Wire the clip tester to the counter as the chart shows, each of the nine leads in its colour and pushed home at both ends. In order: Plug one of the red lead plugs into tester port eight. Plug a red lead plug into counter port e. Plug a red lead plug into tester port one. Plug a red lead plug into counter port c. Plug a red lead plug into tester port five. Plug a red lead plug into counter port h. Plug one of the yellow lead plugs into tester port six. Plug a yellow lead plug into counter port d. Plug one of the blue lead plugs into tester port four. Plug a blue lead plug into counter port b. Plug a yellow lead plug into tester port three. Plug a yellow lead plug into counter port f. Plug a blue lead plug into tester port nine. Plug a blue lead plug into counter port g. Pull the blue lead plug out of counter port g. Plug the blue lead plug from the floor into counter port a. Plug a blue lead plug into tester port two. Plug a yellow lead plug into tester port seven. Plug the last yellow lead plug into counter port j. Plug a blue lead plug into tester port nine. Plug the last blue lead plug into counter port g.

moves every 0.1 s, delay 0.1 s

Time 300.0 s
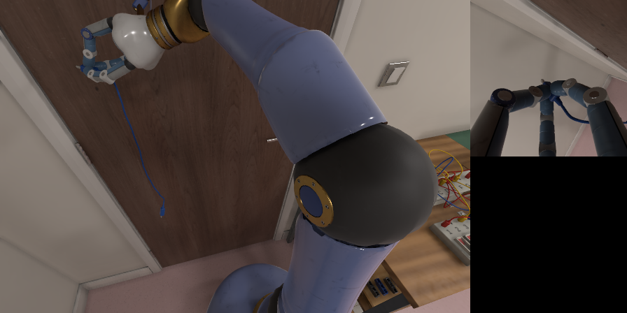C544 R432539352407538502538593499003t500494643i511505645m489504645e524535279 E485544

Rt499501500
Rt499501500
Rt499501500
Rt499501500
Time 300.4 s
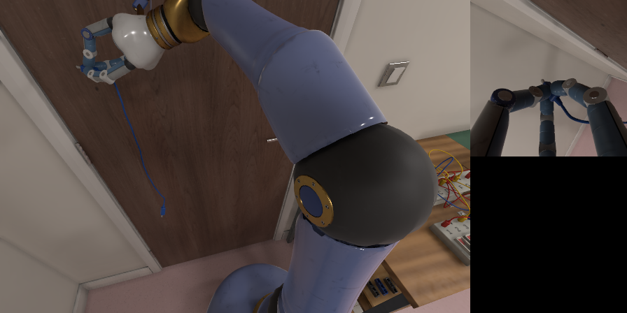C544 R432539352407538502538593499003t500495643i511505645m489504645e524535279 E485544

Rt499501500
Rt499501500
Rt499501500
Rt499501500
Rt499501500
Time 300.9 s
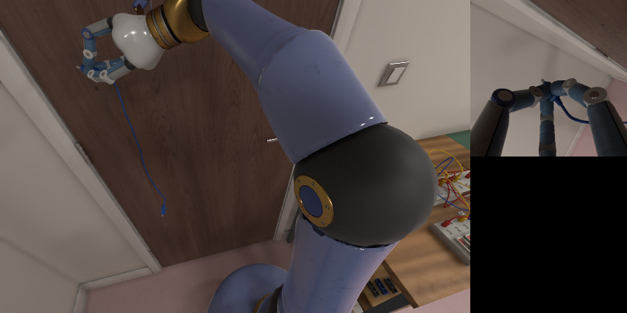C544 R432539352407538502538593499003t500495643i511505645m489504645e524535279 E485544

Rt499500500i467492476
Rt499500500
Rt499501500
Rt499501500
Rt499501500
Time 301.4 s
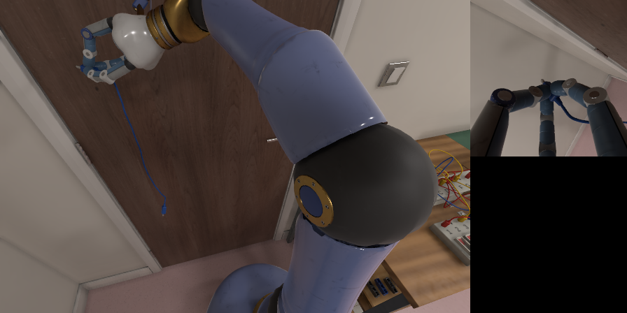C544 R432539352407538502538593499003t500494643i511505645m489504645e524535279 E485544

Rt499501500
Rt499501500 B495498500
Rt499501500 B486495500
Rt499501500 B477491500
Rt499501500 B468487500
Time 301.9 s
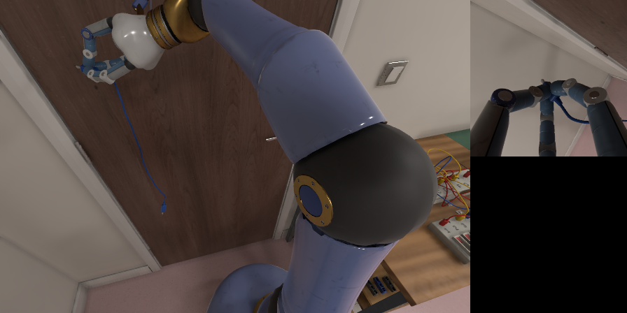C544 R432539352407538502538593499003t500495643i511505645m489504645e524535279 E485544

Rt499501500 B460484500
Rt499500500 B453481500
Rt499500500 B448479500
Rt499501500 B445478500
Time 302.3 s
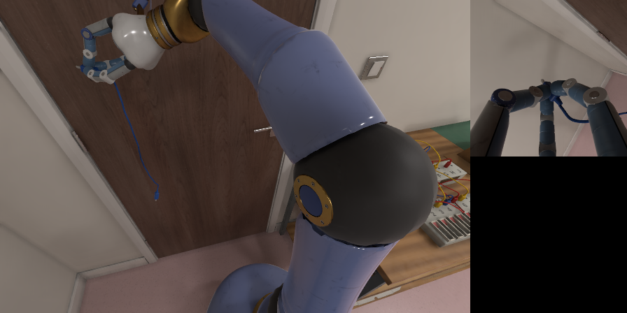C544 R432539352407538502538593499003t500495643i511505645m489504645e524535279 E485544

Rt499501500 B443477501
Rt499501500 B443477501
Rt499501500 B444478500
Rt499501500 B449480500
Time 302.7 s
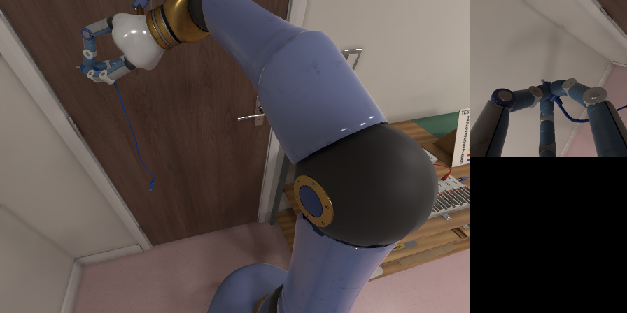C544 R432539352407538502538593499003t500495643i511505645m489504645e524535279 E485544

Rt499501500 B454481500
Rt499501500 B461484500
Rt499500500 B469488500
Rt499500500 B478491500
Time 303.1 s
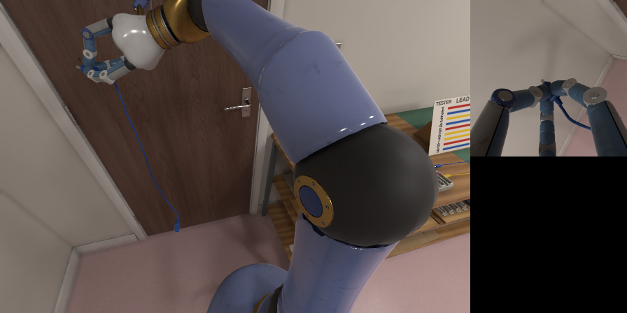C543 R432538352407538502538593499003t500495643i511505645m489504645e523535280 E485544

Rt499501500 B487495500
Rt499501500 B496497500
Rt499501500 B500496500
Rt499501500 B500491500
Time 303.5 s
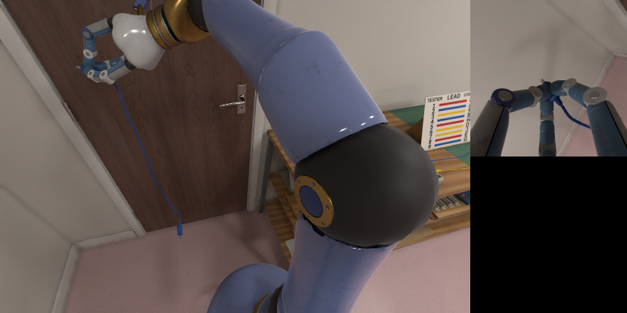C543 R432538352407538502538593499003t500495643i511505645m489504645e524535280 E485544

Rt499501500 B500486500
Rt499501500 B500481500
Rt499501500 B500476500
Rt499500500 B500471500
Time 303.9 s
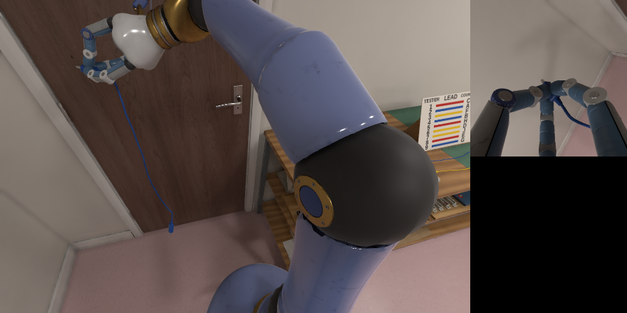C544 R432539352407538502538593499003t500495643i511505645m489504645e524535279 E485544

Rt499500500 B500466499
Rt499501500 B500462499
Rt499501500 B500458500
Rt499501500 B499455500
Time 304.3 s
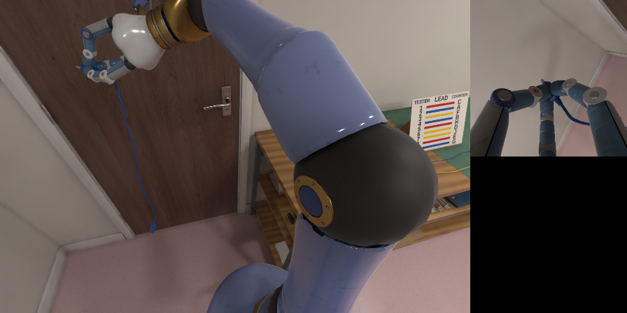C544 R432539352407538502538593499004t500494643i511505645m489504645e524535279 E485544

Rt499501500 B499451500
Rt499501500 B499448500
Rt499501500 B499445499
Rt499501500 B499443499
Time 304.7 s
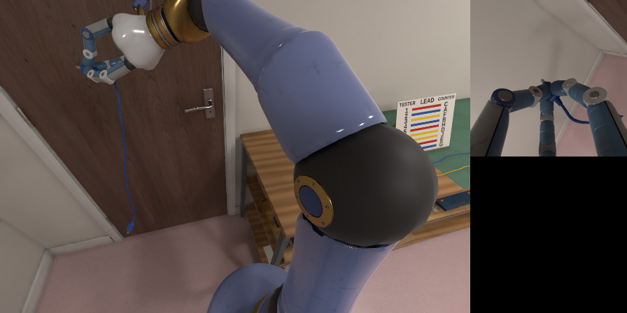C544 R432539352407538502538593499003t500495643i511505645m489504645e524535279 E485544

Rt499501500 B499442500
Rt499500500 B499440500
Rt499500500 B499439500
Rt499501500 B500439499
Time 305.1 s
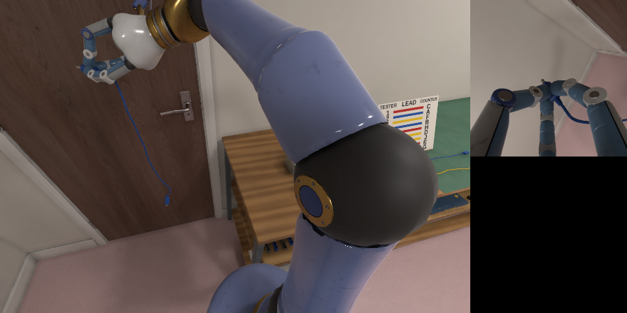C544 R432539352407538502538593499003t500495643i511505645m489504645e524535280 E485544

Rt499501500 B500439499
Rt499501500 B499439500
Rt499501500 B499439500
Rt499501500 B499441499
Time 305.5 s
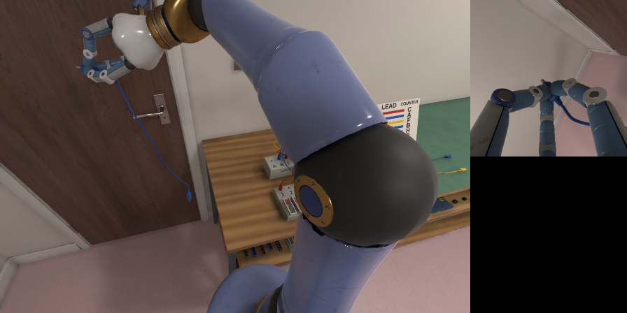C544 R432539352407538502538593499003t500494643i511505645m489504645e524535279 E485544

Rt499501500 B499443499
Rt499500500 B499445500
Rt499500500 B499447500
Rt499501500 B499450500
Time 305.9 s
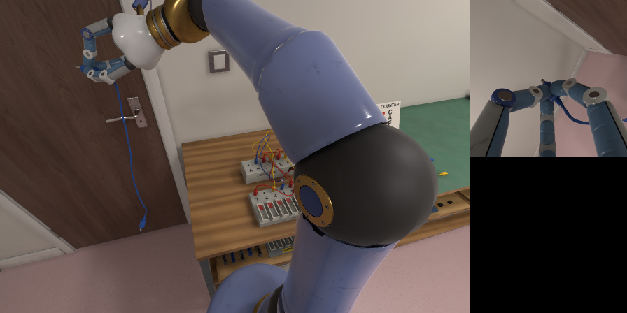C544 R432539352407538502538593499003t500494643i511505645m489504645e524535280 E485544

Rt499501500 B500453500
Rt499501500 B500457499
Rt499501500 B499461499
Rt499501500 B499464500
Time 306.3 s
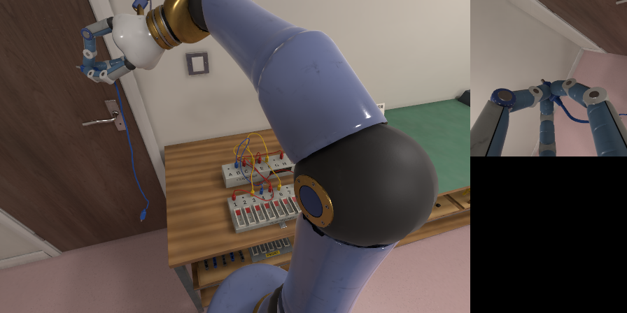C544 R432539352407538502538593499003t500494643i511505645m489504645e523535279 E485544

Rt499501500 B500469500
Rt499501500 B500474500
Rt499501500 B500479500
Rt499500500 B500484500
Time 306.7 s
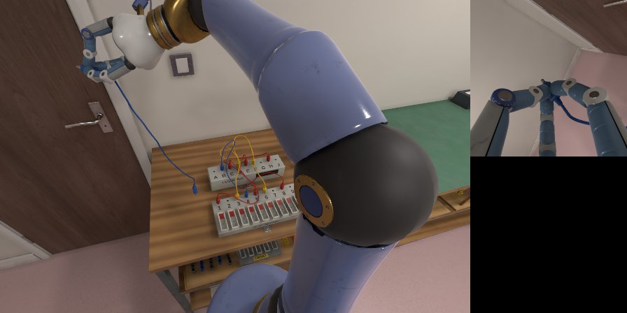C544 R432539352407538502538593499003t500495643i511505645m489504645e524535279 E485544

Rt499500500 B499489500
Rt499501500 B499495500
Rt499501500
Rt499501500
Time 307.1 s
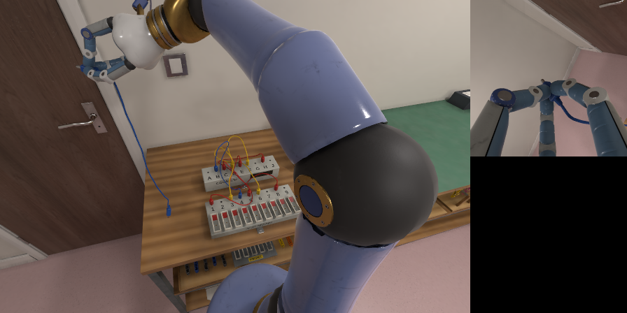C544 R432538352407538502538593499004t500494643i511505645m489504645e523535280 E485544

Rt499501500
Rt499501500
Rt499501500
Rt499501500
